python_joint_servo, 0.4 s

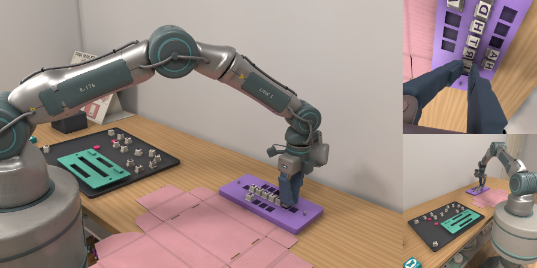R joints 25 62 61 0 56 56, 679 -307 807, 1 0 -100, 99 15 1, 15. Torso joints 145. Base. Camera -66 -869 1371, 55 74 -38, 81 -59 2
arm.servo_j([0.444, 1.076, 1.070, 0.008, 0.985, 0.970])
arm.gripper.move(0.015)
torso.move(0.145)
base.move(0.000, 0.000, 0.000)

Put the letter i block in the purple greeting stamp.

arm.servo_j([0.443, 1.096, 1.064, 0.008, 0.971, 0.971])
arm.gripper.move(0.000)
